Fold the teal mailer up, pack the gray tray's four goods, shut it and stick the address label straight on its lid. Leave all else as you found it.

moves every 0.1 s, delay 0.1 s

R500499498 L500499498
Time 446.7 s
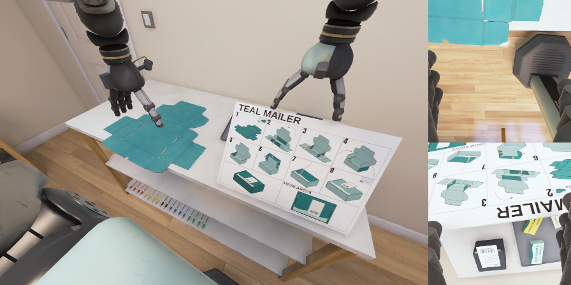C543 R560554338500600501413499550126t500425645i523574647m500574647r477574647e561489259 L445566346500600499587499450126t500576645i523426647m500426647r477426647e401487284 E529543

R500497498 L500496498
R500490498e499492502 L500490499e501491502
R501482498e500483502 L501481499e501482503
R501475498e498479502 L501475498e502477502
R501473498e494479502 L501473498e503476500
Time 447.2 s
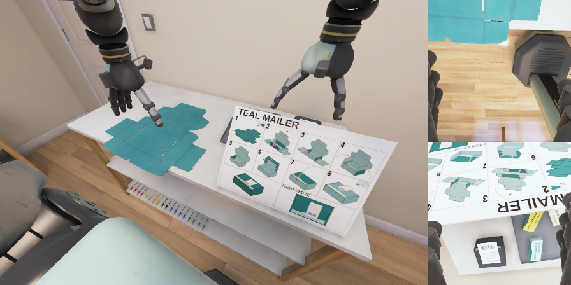C543 R560553338500600501413499550126t500425645i523574647m500574647r477574647e561489259 L445566346500600499587499450126t500576645i523426647m500426647r477426647e401486283 E529543

R500474499e495479501 L500474499e503477500
R500479498e498480502 L500478499e501479502
R501482498e501482502 L500481498e500481503
R501487498e505483503 L501486498e498483504
R500494498
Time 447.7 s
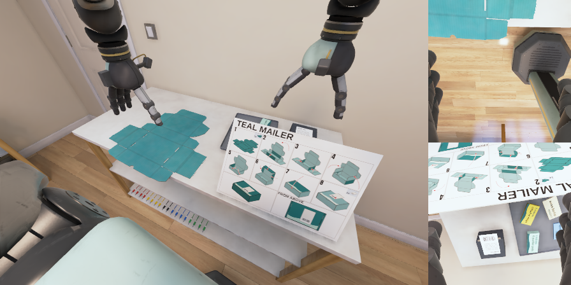C543 R560553338500600500413500550126t500425645i523574647m500574647r477574647e561489259 L445566346500600499587499450126t500576645i523426647m500426647r477426647e401486283 E529543

hold
hold
hold
hold
hold
R501499498 B500502500
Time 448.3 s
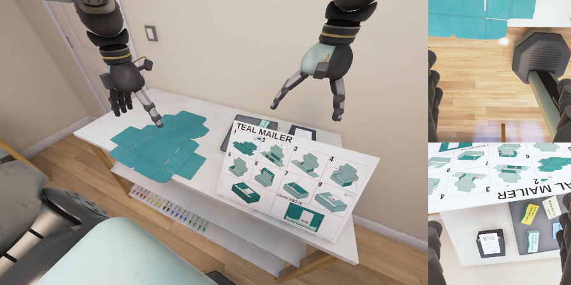C543 R560554338500600500413500550126t500425645i523574647m500574647r477574647e561489259 L445566346500600499587499450126t500576645i523426647m500426647r477426647e401487284 E529543

B499506500
B499511500
B499516501
B498520501
B498524501
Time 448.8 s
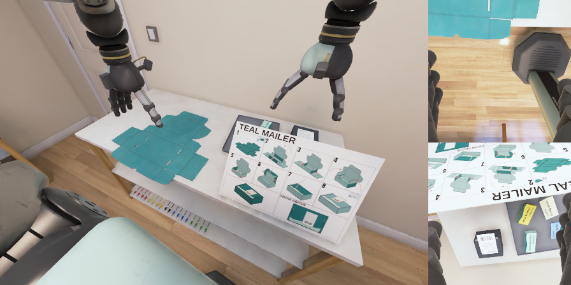C543 R560554338500600501413499550126t500425645i523574647m500574647r477574647e559489259 L445566346500600499587499450126t500576645i523426647m500426647r477426647e399487284 E529543

B498527501
B497531502
B497535502
B497538501
B496542501
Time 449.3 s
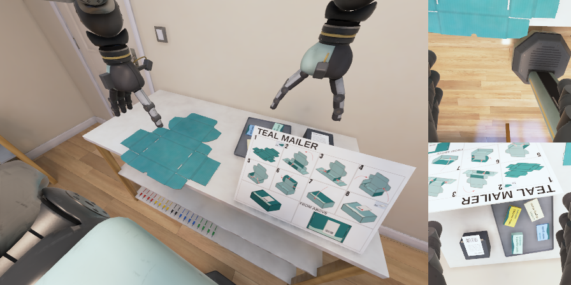C543 R560554338500600501413499550126t500425645i523574647m500574647r477574647e559489260 L445566346500600499587499450126t500576645i523426647m500426647r477426647e398487285 E529543

B496545502
B496548502
B496552502
B495554502
B495556503
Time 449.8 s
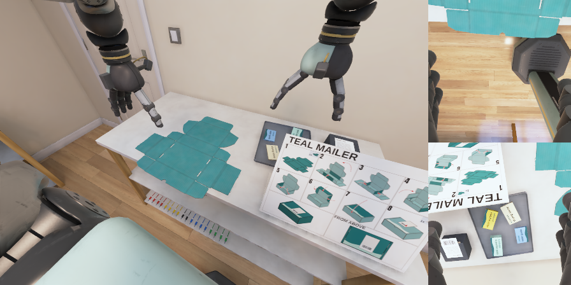C543 R560554338500600501413499550126t500425645i523574647m500574647r477574647e558489260 L445566346500600499587499450126t500576645i523426647m500426647r477426647e397487285 E529543

B495559503
B495561503
B494562502
L500499499 B494564503
B494566503
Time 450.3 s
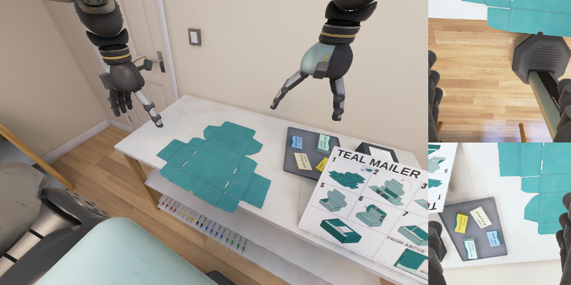C543 R560554338500600500413500550126t500425645i523574647m500574647r477574647e558489260 L445566346500600499587499450126t500576645i523426647m500426647r477426647e397487285 E529543

B494567503
B494567502
B494568503
B494569503
B494567503
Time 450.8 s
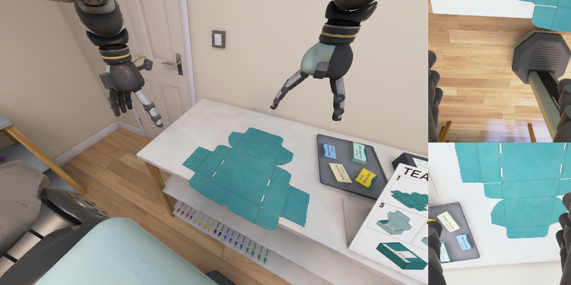C543 R560554338500600500413500550126t500425645i523574647m500574647r477574647e558489260 L445566346500600499587499450126t500576645i523426647m500426647r477426647e397487285 E529543

B494568503
B494567503
B494566503
B494565502
B495563502
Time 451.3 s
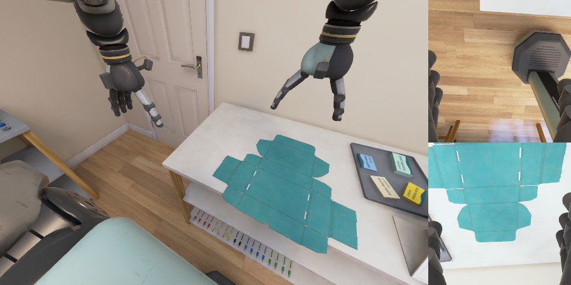C543 R560554338500600500413499550126t500425645i523574647m500574647r477574647e558489260 L445566346500600499587499450126t500576645i523426647m500426647r477426647e398487285 E529543

B495562503
B495560503
B495557502
B495555502
B495553502
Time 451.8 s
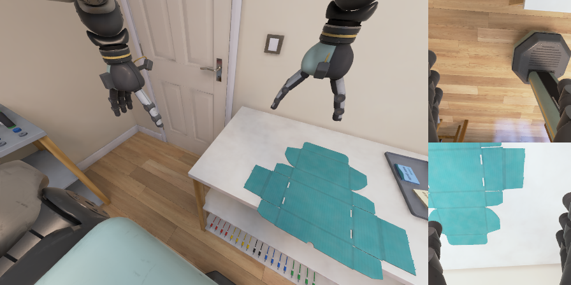C543 R560554338500600500413500550126t500425645i523574647m500574647r477574647e559489260 L445566346500600499587499450126t500576645i523426647m500426647r477426647e398487284 E529543

B495551502
B496547502
B496544502
B496542502
B497538502
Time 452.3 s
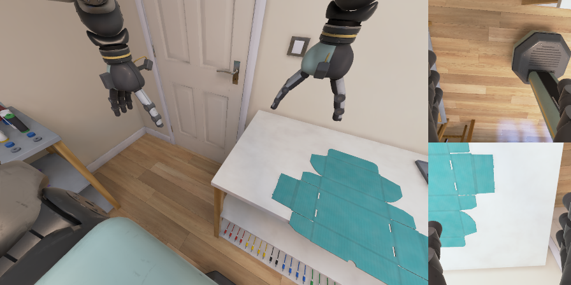C543 R560554338500600500413500550126t500425645i523574647m500574647r477574647e560489259 L445566346500600499587499450126t500576645i523426647m500426647r477426647e399487284 E529543

B497533502
B497530501
B498526501
B498522501
B499517501
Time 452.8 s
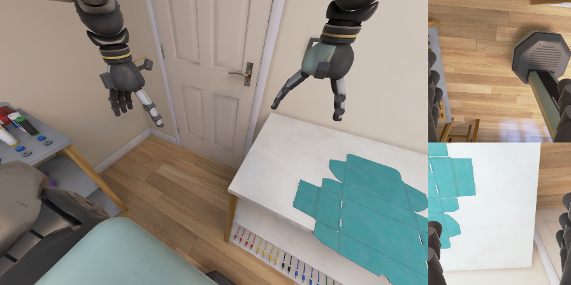C543 R560553338500600500413500550126t500425645i523574647m500574647r477574647e561489259 L445566346500600499587499450126t500576645i523426647m500426647r477426647e400487284 E529543

B499513500
B499509500
B499505500
hold
hold
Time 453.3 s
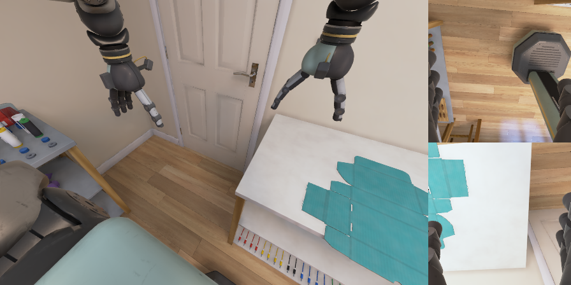C543 R560553338500600500413500550126t500425645i523574647m500574647r477574647e562489258 L445566346500600499587499450126t500576645i523426647m500426647r477426647e401487283 E529543

hold
hold
hold
R513508487499485497500 Lt500499500i500502500m500502500r500502500
R528518475497469495500 Lt500495500i500505500m500505500r500505500
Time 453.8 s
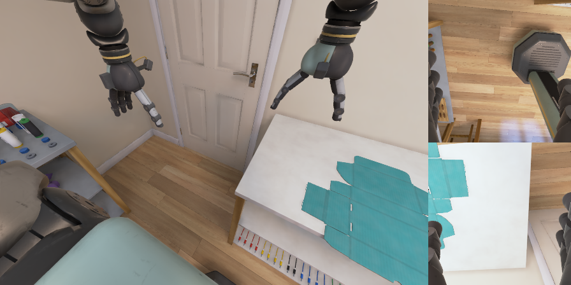C543 R560554338500600500412500547126t500425645i523574647m500574647r477574647e564488257 L445566346500600499587499450126t500576645i523426647m500426647r477426647e401487283 E529543

R534521470496464495500 Lt500492500i500508500m500508500r500508500
R533521471496464495500 Lt500490500i500510500m500510500r500510500
R532521472496464494500e525495484 Lt500490500i500510500m500510500r500510500
R531521472496464494500e529499485 Lt500491500i500510500m500510500r500510500
R531521472496464494500e532501484 Lt500493500i500511500m500511500r500511500
